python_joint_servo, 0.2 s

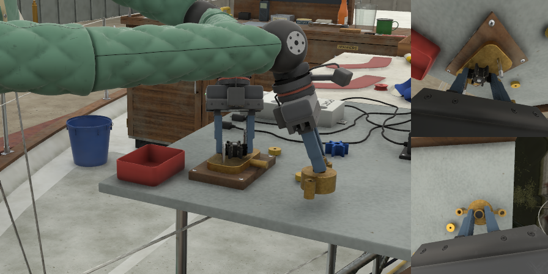R joints 66 33 -75 86 -125 74 47, 934 -116 79, 37 3 -93, 9 -100 0, 23. L joints 61 31 -77 102 -115 71 0, 751 -9 51, 14 -35 -93, 92 38 0, 49. Torso joints 772. Camera 1072 -1118 424, -31 90 -29, 94 33 2
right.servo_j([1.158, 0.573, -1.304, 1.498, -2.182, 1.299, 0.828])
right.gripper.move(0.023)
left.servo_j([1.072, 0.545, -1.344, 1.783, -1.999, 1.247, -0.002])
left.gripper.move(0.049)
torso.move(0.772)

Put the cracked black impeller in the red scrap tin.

right.servo_j([1.158, 0.574, -1.304, 1.501, -2.183, 1.300, 0.829])
right.gripper.move(0.000)
left.servo_j([1.074, 0.546, -1.343, 1.785, -1.996, 1.249, -0.001])
left.gripper.move(0.039)
